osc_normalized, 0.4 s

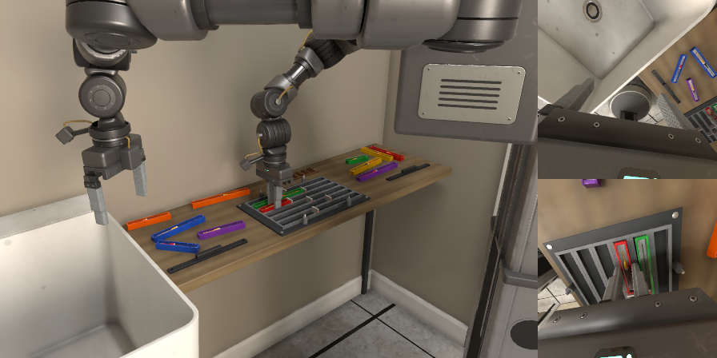R 465 -284 23, 0 0 -100, 83 -55 0, 17. L 608 177 225, 0 0 -100, 0 -100 0, 110. Base. Camera 99 782 597, 31 -86 -41, -94 -33 -2

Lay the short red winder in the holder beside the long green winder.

[0.000, 0.000, 0.000, 0.000, 0.000, 0.000, 0.42, 0.000, 0.000, 0.000, 0.000, 0.000, 0.000, -1.00, 0.000, 0.000, 0.000]
